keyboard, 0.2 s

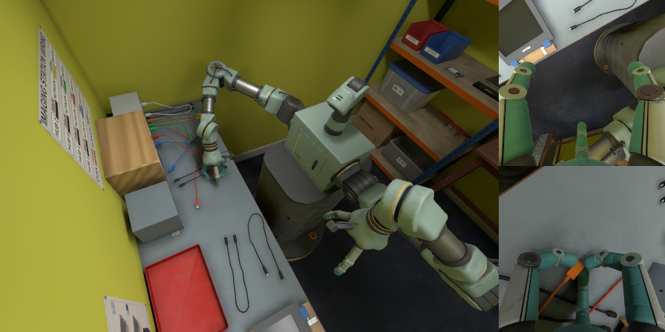R -70 907 535, 18 84 -51, -69 -27 -67, 14, tips 0 -16 132, 10 6 130, -13 10 133. L 315 588 173, 0 100 0, -50 0 87, 142, tips 0 82 147, 71 -41 147, -71 -41 147. Base. Camera 1714, 7 82 56, 100 -9 0

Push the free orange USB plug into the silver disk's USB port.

R> z5 thumb 0 -3 0 index 1 0 0 middle -2 1 1
